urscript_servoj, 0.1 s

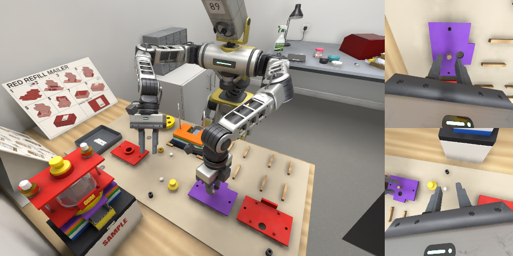R joints 103 16 -105 67 -90 52 31, 647 -28 966, 51 27 -81, 41 -91 -4, 32. L joints 98 15 -115 39 -67 82 -82, 616 203 888, 0 0 -100, -98 20 0, 30. Torso joints 345. Base. Camera 930 336 1398, -66 -43 -62, -52 85 -3
servoj([1.7925, 0.2798, -1.8324, 1.1683, -1.5630, 0.9062, 0.5380]) # right
rq_move(181) # right
servoj([1.7065, 0.2671, -2.0112, 0.6762, -1.1744, 1.4273, -1.4259]) # left
rq_move(186) # left
set_torso([0.345])
set_base([0.000, 0.000, 0.0000])

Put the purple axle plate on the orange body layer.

servoj([1.6667, 0.2273, -1.7892, 0.9491, -1.5638, 0.7474, 0.2968]) # right
set_base([0.000, 0.000, -0.0002])
